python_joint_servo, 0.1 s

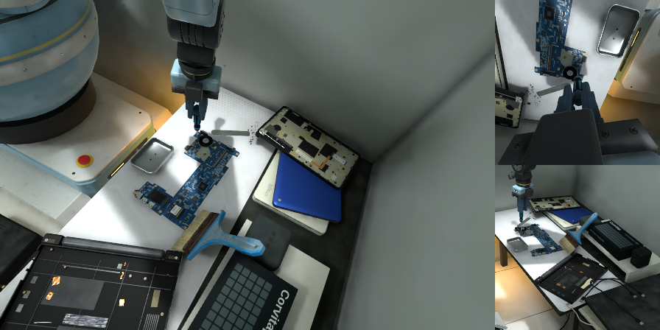R joints 25 76 29 126 57 -32 -2, 567 44 139, -1 3 -100, -92 -38 0, 17. Camera 796 -333 595, -11 56 -82, 89 43 17
arm.servo_j([0.440, 1.332, 0.510, 2.196, 1.001, -0.566, -0.041])
arm.gripper.move(0.017)

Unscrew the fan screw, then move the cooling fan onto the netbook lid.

arm.servo_j([0.368, 1.302, 0.447, 2.184, 0.989, -0.495, -0.229])
arm.gripper.move(0.000)
